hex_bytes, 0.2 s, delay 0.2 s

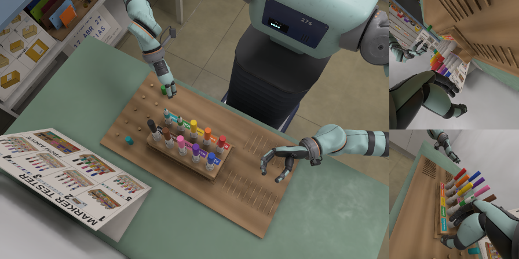R -95 790 426, 1 100 -1, 39 -2 -92, 31, tips 13 18 104, 18 61 106, 4 61 105. L 201 774 143, -54 -1 -84, 84 -7 -54, 26, tips 13 -20 105, 18 -59 105, 4 -59 106. Base. Camera 922, -2 94 34, 100 2 0

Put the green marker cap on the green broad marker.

7EE73A8DB81E8077D09DB800800800800800800800800800800800800800800800AB5800800800800800800800800800800800800
